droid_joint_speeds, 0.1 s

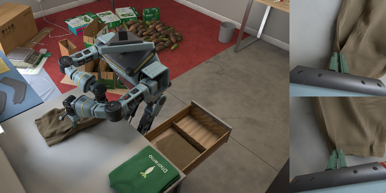R joints 115 9 -107 118 81 -75 111, 321 13 216, 0 0 -100, -2 -100 0, 6. L joints 110 10 -96 78 84 -81 68, 540 5 234, 4 -1 -100, -2 -100 1, 6. Torso joints 414. Base. Camera 962 1162 1558, -50 -55 -68, -75 66 2

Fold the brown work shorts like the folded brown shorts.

[-0.01, 0.00, -0.01, -0.01, -0.01, 0.00, 0.00, 1.00, 0.00, 0.00, 0.00, 0.00, 0.00, 0.00, 0.00, 0.93, 0.000, 0.000, 0.000, 0.00]
